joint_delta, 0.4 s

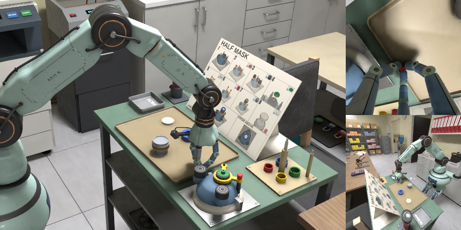R joints 16 39 87 0 46 -52, 513 -167 24, -2 -4 -100, 81 58 -4, 11, tips 0 -14 147, 11 6 146, -12 7 147. Torso joints 243. Base. Camera -190 -1086 896, 46 72 -52, 85 -52 3

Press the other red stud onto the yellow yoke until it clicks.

R502470519499491470489t500508497i492495495m511492494 B500500500
